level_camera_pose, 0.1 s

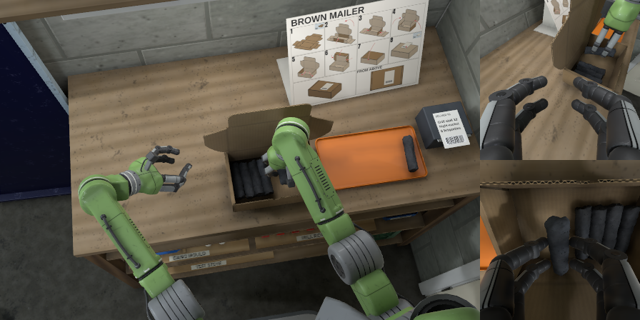R 111 1300 498, -1 100 9, -99 0 -16, 27, tips 18 -23 147, 18 20 146, -18 21 147, -18 -22 147. L -167 1197 466, 63 58 52, 63 0 -77, 35, tips 18 25 147, 18 -25 147, -18 -25 147, -18 26 146. Base. Camera 2204, -1 93 37, 100 1 0
R528825375499600509401500484027t500500500i500500500m500500500r500500500 L458799366563558552563500423035t500500500i500500500m500500500r500500500 B500500500

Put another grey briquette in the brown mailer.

R535818376499600509401501484033t500497500i500502499m500503499r500497500 L458799366563558552563500423034m500499500r500501500
